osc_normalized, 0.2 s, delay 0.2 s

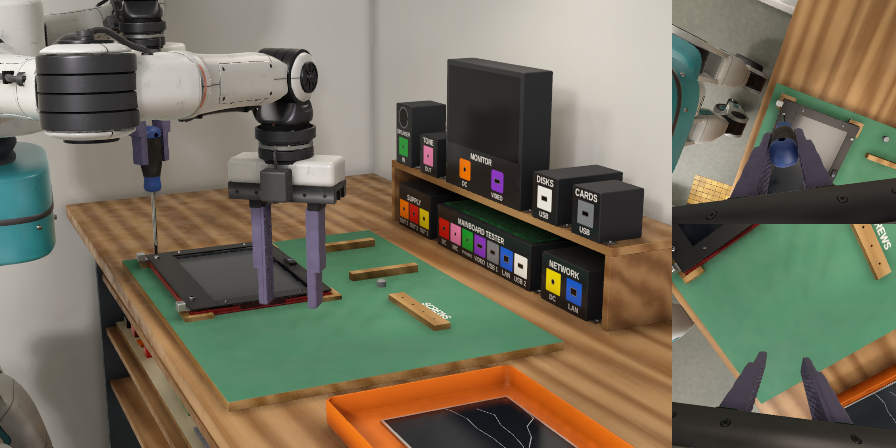R 395 -332 98, 0 0 -100, 82 -57 0, 50. L 292 113 194, 0 0 -100, 82 57 0, 31. Base. Camera 112 -1463 489, 28 93 -25, 96 -29 -2

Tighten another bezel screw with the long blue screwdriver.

[0.000, 0.000, 0.000, 0.000, 0.000, 0.000, 0.22, 0.000, 0.006, -0.002, 0.001, -0.002, 0.689, 0.99, 0.000, 0.000, 0.000]
